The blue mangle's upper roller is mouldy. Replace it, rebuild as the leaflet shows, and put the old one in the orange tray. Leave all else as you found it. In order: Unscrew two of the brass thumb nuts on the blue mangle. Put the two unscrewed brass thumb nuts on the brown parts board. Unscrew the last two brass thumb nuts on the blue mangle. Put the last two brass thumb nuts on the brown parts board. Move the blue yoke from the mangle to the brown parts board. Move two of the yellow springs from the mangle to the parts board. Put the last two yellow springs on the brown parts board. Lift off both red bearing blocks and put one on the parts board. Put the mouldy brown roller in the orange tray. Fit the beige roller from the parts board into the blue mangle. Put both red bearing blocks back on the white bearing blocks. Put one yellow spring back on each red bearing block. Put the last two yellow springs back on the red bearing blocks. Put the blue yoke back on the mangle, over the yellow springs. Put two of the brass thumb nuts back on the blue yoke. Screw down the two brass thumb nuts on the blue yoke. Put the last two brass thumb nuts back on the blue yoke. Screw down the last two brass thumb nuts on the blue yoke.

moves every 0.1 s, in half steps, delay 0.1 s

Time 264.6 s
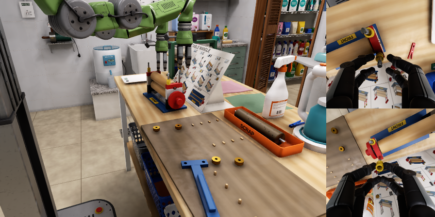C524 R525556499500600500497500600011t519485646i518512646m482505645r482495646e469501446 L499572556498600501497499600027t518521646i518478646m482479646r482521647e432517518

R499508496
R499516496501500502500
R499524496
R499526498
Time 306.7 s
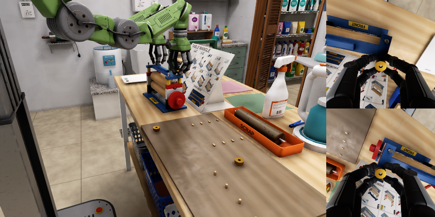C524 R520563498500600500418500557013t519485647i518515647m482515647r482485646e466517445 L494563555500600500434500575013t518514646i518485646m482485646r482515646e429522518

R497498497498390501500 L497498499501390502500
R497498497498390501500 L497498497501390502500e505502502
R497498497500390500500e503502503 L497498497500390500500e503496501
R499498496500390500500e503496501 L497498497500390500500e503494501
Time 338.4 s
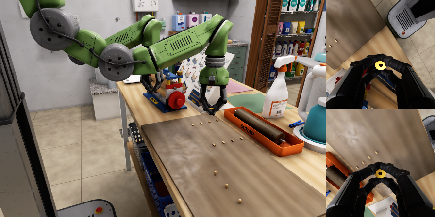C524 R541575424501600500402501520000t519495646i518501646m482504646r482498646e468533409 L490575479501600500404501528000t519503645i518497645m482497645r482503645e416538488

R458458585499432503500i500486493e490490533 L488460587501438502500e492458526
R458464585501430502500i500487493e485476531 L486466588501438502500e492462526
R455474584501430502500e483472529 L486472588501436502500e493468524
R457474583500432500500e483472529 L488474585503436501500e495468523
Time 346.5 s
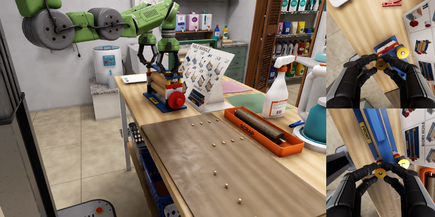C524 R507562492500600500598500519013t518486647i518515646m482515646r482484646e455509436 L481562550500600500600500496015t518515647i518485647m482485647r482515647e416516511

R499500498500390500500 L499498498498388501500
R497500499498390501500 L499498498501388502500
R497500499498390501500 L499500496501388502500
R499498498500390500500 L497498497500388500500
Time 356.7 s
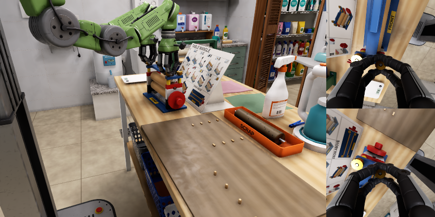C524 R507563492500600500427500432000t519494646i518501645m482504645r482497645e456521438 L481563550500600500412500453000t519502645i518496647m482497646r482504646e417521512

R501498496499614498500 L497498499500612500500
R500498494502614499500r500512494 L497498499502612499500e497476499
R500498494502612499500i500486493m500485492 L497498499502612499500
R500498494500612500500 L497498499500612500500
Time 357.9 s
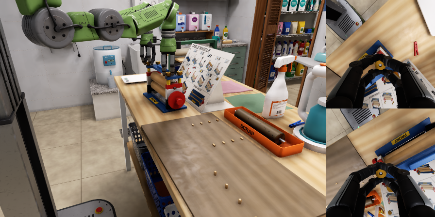C524 R507563492500600500520500598000t519495646i518501646m482506647r482498645e455508436 L481563550500600500543500590000t519501645i518494647m482498645r482504646e415510511

R500498494500612500500m500483492 L497498499500612500500e503502503
R501498496499614498500 L497498499501614497500
R501498496501614497500e502498499 L497498499501612497500e501504502
R500498494502614499500i500486493 L497498499502612499500e503504503
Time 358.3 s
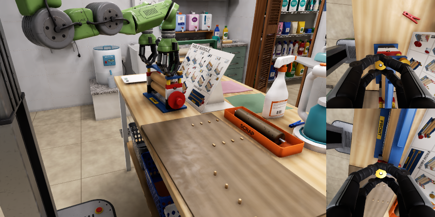C524 R507563492500600499586500551000t519494647i518501645m482508647r482497646e455504436 L481563550500600499596500528000t519501645i518495646m482498645r482505647e415510511

R500498494502614499500e504502501 L497498499502612499500
R500498494500612500500e503502501 L499498498502612499500e503502503
R500498494500612500500t500510495i500489494m500484492r500511494e503504501 L497498499502612499500t499494497i500514493m500510495r500486493
R500500494500614500500t500504497i500498498m500492495r500503497e503504501 L499498498500612500500t499501499i500505497m500502498r500494496e503502503
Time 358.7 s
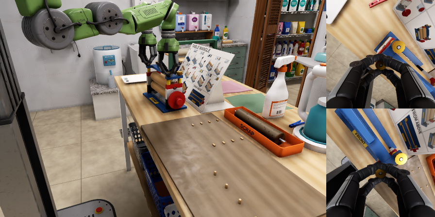C524 R507563492500600500595500470000t519493647i518501645m482508648r482497646e454504436 L481563550500600500585500447000t519502645i518495646m482498645r482506647e415511510

R500500494500572500500t500496499i500509501m500503498r500493500 L499498498500570500500t499509501i500495500m500491501r500504499
R498498494500484500500t500493499i500514501m500507499r500489501 L499498496500484500500t499512501i500490501m500487502r500508500
R499498496500416500500i500513502m500507500 L499496496500416500500t499513502i500488502m500486503r500510501
R497500497500392500500i500511501r500492501 L497498497500390500500t500508501i500491501m500489502r500508501
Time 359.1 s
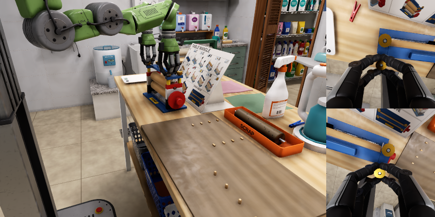C524 R508563492500600500575500434001t519489646i518506645m482509646r482492645e455505436 L481563550500600500557500418000t518509646i518493646m482493645r482509646e415511511

R497498499500388500500i500504501r500497501 L497498499500388500500t500502500i500496500m500496500r500503500
R497498499500388500500i500501500r500499500 L499498498500388500500i500499500m500499500
R499498498500388500500 L499498498500388500500i500501500m500502500r500499500
R499500496500388500500i500499500r500501500 L499500498501388502500t500499500
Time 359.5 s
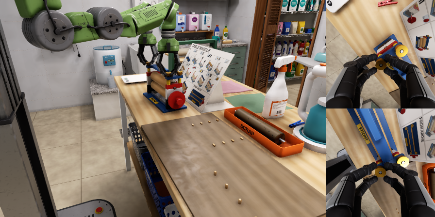C524 R508563492501600500599499510014t519485646i518516647m482514646r482485647e455508436 L481563550501600500599499486015t518516647i518485647m482484647r482515647e416516511

R499498498500388500500 L499498498501388502500m500501500
R499498498498388501500 L499498496500388500500
R497498499498388501500 L497500497498390501500
R497500497500388500500 L497498499498388501500
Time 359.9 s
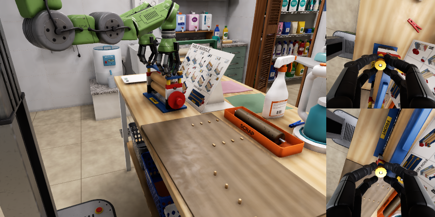C524 R508563492500600500559500581014t519485646i518515647m482514646r482485647e455512436 L481563550500600500577500564013t518515647i518485647m482485647r482515647e417520512

R499500496500388500500e503508501 L499498498500388500500e505506502
R499498496500388500500 L499498498500388500500
R499498498500388500500 L499498496500388500500e503498501
R499500498500390500500 L497498497500388500500
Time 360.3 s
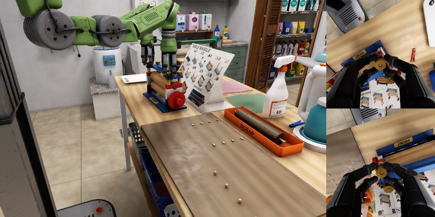C524 R508563492500600500479500598014t519485646i518515647m482514646r482485647e455514436 L481563550501600500504500600013t518515647i518486647m482485647r482515647e418523512

R497498499498390501500 L497498497498388501500e503496501
R497498497500388500500e504502505 L499498498498388501500e503494503
R497498499500388500500 L499498498500388500500e505496502
R499500496499388498500 L499500498501388502500
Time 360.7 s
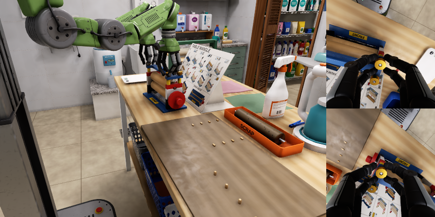C524 R508563492500600500414500551014t519485646i518515647m482514646r482485647e456516437 L481563550500600500428501570013t518515647i518486647m482485647r482515647e417522512

R499498496499388498500 L497500497498390501500e503500503
R499498498500388500500e503506503 L499496498500388500500e501494502
R497498499500388500500e503498501 L497498497500388500500e503498501
R497498497500390500500e500496500 L499496498500388500500e503502501
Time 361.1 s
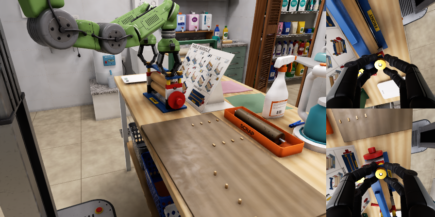C524 R508563492501600500405500470014t519485646i518515647m482514646r482485647e456519437 L481563550500600500400500493013t518515647i518486647m482485647r482515647e418523512

R497498497500388500500e500496500 L497498497500388500500e503500501
R499500498500388500500 L497498499500388500500
R499500498500388500500t500504500i500495500m500495500r500506500 L499500496500388500500t500495500i500505500m500505500r500495500
R499498498500388500500 L499498498500388500500
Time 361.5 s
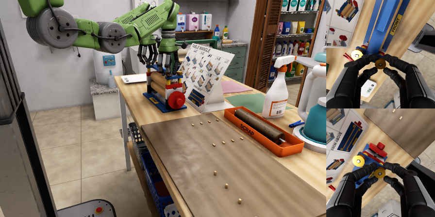C524 R508563492500600500458500409014t519485646i518515647m482514646r482485647e456519437 L481563550500600500438500422013t518515647i518486647m482485647r482515647e418523512

R499498496500410500500t500504500i500495500 L499498498500408500500t500495500i500506500m500505500r500494500
R499498496500454500500t500504500i500495500m500495500r500501499 L497498499500452500500t500495500i500506500m500506500r500494500
R499498496499486498500t500504500i500495500m500495500 Lt500495500i500506500m500506500r500494500
Rt500504500i500495500m500495500 Lt500495500
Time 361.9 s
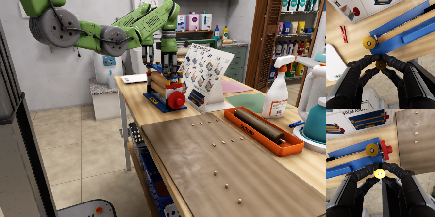C524 R508563492500600500518500402004t519490646i518510647m482509646r482490647e457521438 L481563550500600500496500400002t518509647i518491647m482491647r482509647e419527513

Rt500504500i500496500m500496500 Lt500497498i500505497m500504497r500496497
Rt500502500i500497499m500497499r500504499 Lt500494496i500509495m500508495r500491495
R497502499500506500500t499506497i500491496m500492496r500510497 L497502499500506500500t500493496i500511494m500510494r500489494
R497502499500542500500t499508496i500488494m500489494r500513495 L497500499500542500500t500491496i500512494m500512494r500488494
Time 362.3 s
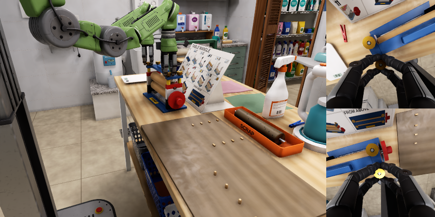C524 R508563492501600500519500402000t519493647i518506647m482505647r482489646e456522438 L481563550500600500496500400000t518507647i518494646m482494646r482506646e419527513

R499500496500586500500 L497498497500584500500t500493497i500510496m500510496r500490496
R499498496502608499500i500488495m500489495r500511496e503492501 L497498497502606499500t500493497i500510495m500509496r500490496
R499498496502612499500t500509496i500487494m500488494r500512495 L497498497502612499500i500512495m500510496r500489495
R499498498502612499500t500510495i500486493m500486493r500513494 L497500499500612500500t499493497i500513494m500511495r500487494
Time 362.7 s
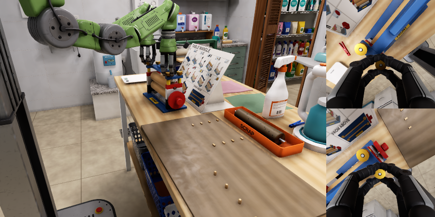C524 R507563492500600500468500405000t518493646i518505646m482504646r482492646e456520437 L481563550500600500447500415000t519504645i518496646m482497645r482504646e418525512

R501498496500612500500i500485492r500514493 L497500499500612500500
R501498496500612500500m500485493 L497498499500612500500i500513494m500512494
R501498496500612500500 L497498499500612500500t499493497r500487493
R501498496500614500500 L497500499500612500500e495476498
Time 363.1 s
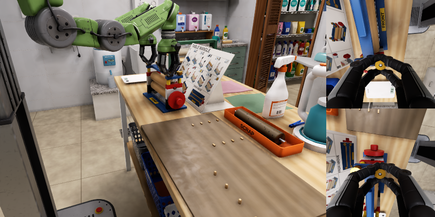C524 R507563492500600500408500460000t518494646i518504646m482505646r482493646e456517437 L481563550500600500402500482000t519503645i518496646m482497645r482503646e417521512

R502498495500614500500r500513494 L497500499501614497500i500514493r500486493
R501498496499612498500 L497498499501612497500
R501498496499612498500 L497498499502612499500
R501498496502612499500i500488494 L497500499502612499500m500513494
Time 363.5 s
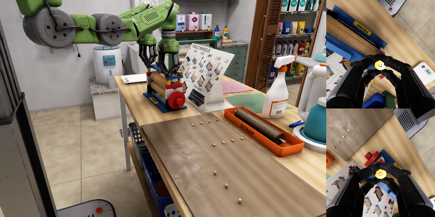C524 R507563492500600500409500542000t518495645i518502645m482505646r482493646e455512437 L481563550501600500420501561000t519502645i518496646m482497645r482503646e416517511

R500498494502612499500 L497500499500612500500
R500498494500614500500 L497498499500612500500e500474500
R501500496500612500500 L497498499502612499500
R501498496500612500500 L497500497502612499500e499492498
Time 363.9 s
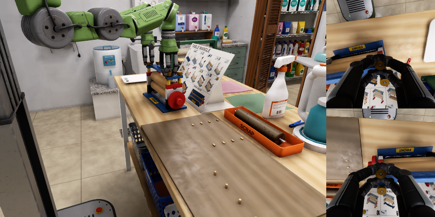C524 R507563492500600500470500596000t519495645i518503646m482505647r482494646e455508436 L481563550500600499492501600000t519502645i518495647m482497646r482503646e416512511

R500498494500612500500 L497500497502610499500i500516492e503504501
R500498494500614500500e502500499 L497500499502612499500t500493496
R501498496502614499500 L497500499500612500500e503502501
R501498496501612497500e502502499 L497500499500612500500
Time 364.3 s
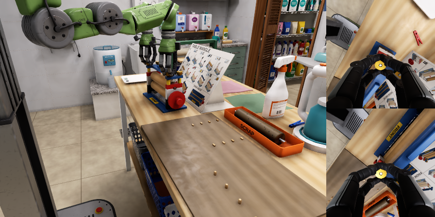C524 R507563492500600500551500586000t519496645i518503646m482505647r482494645e455505436 L481563550500600500568500573000t519503645i518496646m482497645r482503646e415511511

R500498494500612500500 L497498499501612497500e501504502
R500498494500612500500e503500501 L497500499501612497500e501506502
R500498494500614500500 L497500499502612499500e503504501
R500498494500614500500e503502501 L497498499502612499500e503500503
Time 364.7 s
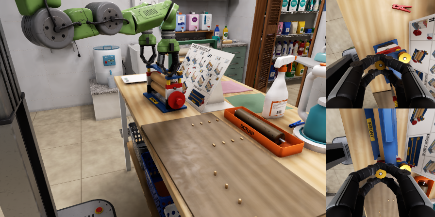C524 R507563493500600500598500520000t519495645i518502645m482505647r482494646e454505436 L481563550501600500600499499000t519503645i518496647m482498645r482504646e415511511

R500498494500612500500e503506501 L497498499500612500500
R498498494500612500500t500505498i500494496m500490495r500509496e502506499 L497498499500612500500t499496498i500510495m500507496r500490495e503500503
R498498494500602500500t500497500i500504500m500500498r500500499 L499500498501600497500t499504500i500499498m500497499r500500498
R498498494500528500500t500492501i500513502m500508500r500493501 L499498498502528499500t499510501i500490500m500489501r500508500
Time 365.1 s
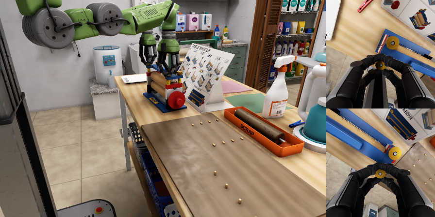C524 R508563492500600500580500440000t519494646i518501644m482505646r482494646e455505436 L481563550500600499566500425000t519503645i518496646m482498645r482505646e415511511

R498498494500444500500t499491501i500515503m500509501r500492501 L499498498500444500500t499511502i500488501m500487502r500510501
R497500497500400500500t499492501i500515503m500508501 L499498496500398500500t500511502i500488502m500487503r500511502
R499500498500390500500i500508501 L499498496500386500500t500505501i500494501m500493501r500509501
R499498498500388500500i500502500 L499498498500386500500t500501500i500499500m500498500r500504500
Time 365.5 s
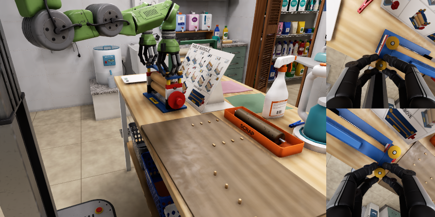C524 R507563492500600500590500456012t518486647i518514647m482513647r482487647e455506436 L481563550500600500580500440011t518514647i518487646m482487646r482513646e415513511

R499498498500388500500t500501500i500499500 L497498499500388500500m500501500r500500499
R497498499500390500500i500498500 L497500497498388501500r500498500
R497498499500390500500 L497500497498388501500t500499500r500498500
R497498497500390500500 L499498498501388502500
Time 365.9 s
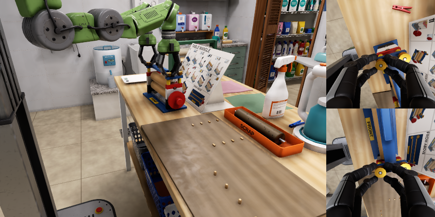C524 R508563492500600500593500537015t518485647i518516647m482514647r482485647e455509436 L481563550500600500598500520014t518515647i518485647m482485647r482516646e416518511

R499498496500390500500 L499496498501388502500
R499498498500390500500 L499498498500388500500
R499500498498390501500 L499498498500388500500
R499500496498388501500e504504505 L497500499498388501500e506510504
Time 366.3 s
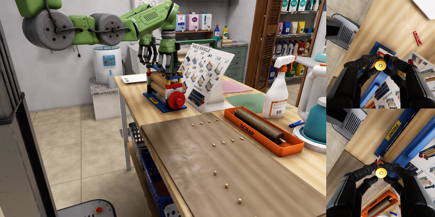C524 R508563492501600500536500593013t518485647i518515647m482514647r482485647e455513436 L481563550500600500550500586013t518515647i518485647m482485647r482515647e417522512

R497500499500390500500e503496501 L499498498498390501500e503500503
R497498499500390500500 L499498496500388500500e503498501
R497498497500390500500e503506503 L499498496501388502500e503500501
R499498496500390500500e503500501 L497500497501388502500e503502501
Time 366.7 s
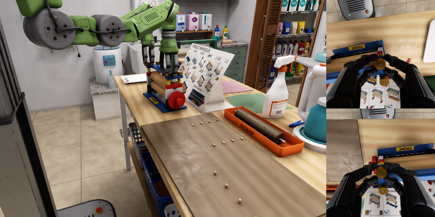C524 R508563492500600500456500590013t518485647i518515647m482515647r482485647e455514436 L481563550501600500470500595013t518515647i518485647m482485647r482515647e417523512

R499498496500390500500e503494501 L499498498500388500500e503500501
R499500498500388500500e503494501 L499498498500388500500e501500502
R499500498500390500500 L497498499498388501500e503498501
R497498499500390500500 L497498497498388501500
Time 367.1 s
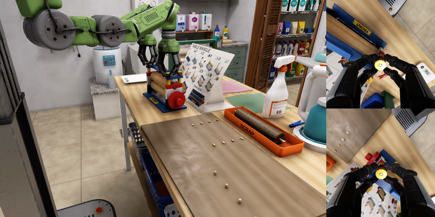C524 R508563492500600500404500528013t518485647i518515647m482515647r482485647e455513436 L481563550500600500409500541013t518515647i518485647m482485647r482515647e418523512

R497498497499390498500e503508503 L497498497500388500500e503502501
R499498498499388498500 L499498498500388500500e500496500
R499498496500390500500e503508503 L499500496500388500500e500496500
R497498497500390500500 L497498499500388500500
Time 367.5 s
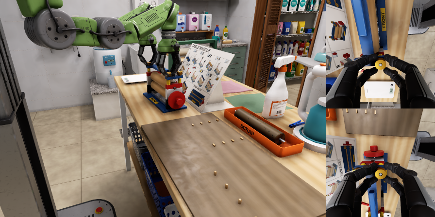C524 R508563492501600500414500449013t518485647i518515647m482515647r482485647e455516437 L481563550500600500408500460013t518515647i518485647m482485647r482515647e418523512

R499498496500390500500t500503500i500497500m500497500r500503500 L499496498500386500500t500497500i500502500m500503500r500498500
R497500499500390500500t500506500i500494500m500495500r500505500 L499498498500388500500t500495500i500505500m500505500r500495500
R499498498500394500500m500495500r500505500e503506503 L499498498500394500500t500495500m500505500e505512502
R499498498500430500500t500506500i500494500m500494500r500501500 L497498497500430500500t500495500i500505500m500506500r500495500
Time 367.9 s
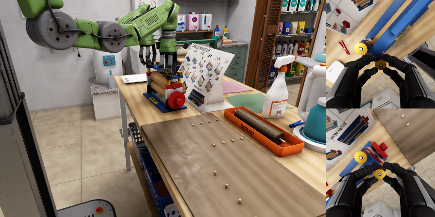C524 R508563492500600500479500402009t518488647i518513647m482513647r482487647e456519437 L481563550500600500468500405009t518512647i518487647m482487647r482513647e418526513

R499498496500474500500t500506500i500494500m500494500 L497498497500472500500t500495500i500505500m500506500r500495500
Ri500495500m500494500 Lt500499500i500505500m500506500r500495500
Rt500504498i500494497m500494497r500508497 Li500506500r500495500
Rt500506497i500491496m500492496r500512496 Lt500495498i500505497m500506497r500495498
